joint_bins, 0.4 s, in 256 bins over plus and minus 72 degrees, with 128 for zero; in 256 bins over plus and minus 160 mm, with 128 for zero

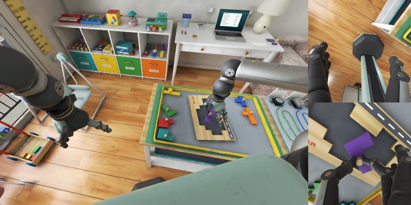R joints 88 72 -105 111 -78 -13 -76, 428 -433 84, 0 -13 -99, -91 -41 5, 6, tips 0 -13 144, 23 79 145, 0 11 145, -23 79 145. L joints 125 42 -112 138 -72 18 -86, 373 173 256, 0 0 -100, 0 -100 0, 126, tips 0 76 145, 23 -74 147, 0 -74 147, -23 -74 147. Torso joints 734. Base. Camera 127 -20 692, 60 -15 -79, -25 -97 0

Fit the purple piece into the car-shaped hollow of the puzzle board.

126 120 129 124 133 126 89 0 128 128 128 128 128 128 128 128 128 128 128 128 128 128 128 128 128 128 128 255 128 128 128 128 128 128 128 128 128 128 128 128 128 128 128 128
